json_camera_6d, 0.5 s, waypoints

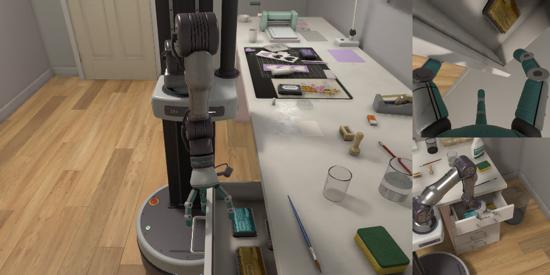R 5 200 787, 11 99 4, 17 2 -98, 107, tips 0 -61 123, 52 30 123, -52 30 123. Camera 731, 0 -83 -56
{"arm": {"position": [0.005, 0.200, 0.787], "rotation": [0.979, -0.114, 0.167, 0.171, 0.025, -0.985], "gripper": 0.107, "thumb": [0.000, -0.061, 0.123], "index": [0.052, 0.030, 0.123], "middle": [-0.052, 0.030, 0.123]}}

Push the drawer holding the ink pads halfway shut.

{"arm": {"position": [-0.029, 0.164, 0.772], "rotation": [0.991, -0.070, 0.114, 0.117, 0.042, -0.992], "gripper": 0.119, "thumb": [0.000, -0.068, 0.123], "index": [0.060, 0.034, 0.123], "middle": [-0.060, 0.034, 0.123]}}
